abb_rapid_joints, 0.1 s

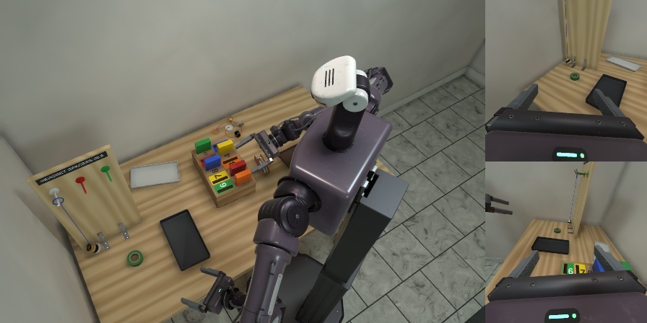R joints 4 72 -53 121 0 14 -152, 391 -95 280, 45 84 -30, 89 -40 21, 110. L joints -53 70 -43 114 78 -4 -135, 264 395 216, 93 17 -33, 13 -98 -14, 110. Torso joints 930. Base. Camera -74 646 1454, 32 -50 -81, -83 -56 1
T_ROB_R: MoveAbsJ [3.8,72.3,-53.4,120.6,0.4,13.7,-152.1], vmax, fine, tool0;
T_ROB_R: g_MoveTo 110.0;
T_ROB_L: MoveAbsJ [-52.6,70.0,-42.9,113.7,77.8,-4.1,-134.7], vmax, fine, tool0;
T_ROB_L: g_MoveTo 110.0;
Set_torso [930.1];
Set_base [0.0,0.0,0.0];

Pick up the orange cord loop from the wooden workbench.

T_ROB_R: MoveAbsJ [3.6,72.6,-53.4,120.8,0.8,13.8,-152.2], vmax, fine, tool0;
T_ROB_L: MoveAbsJ [-52.7,69.9,-43.0,113.8,78.1,-3.9,-134.8], vmax, fine, tool0;
Set_base [36.6,26.4,4.5];
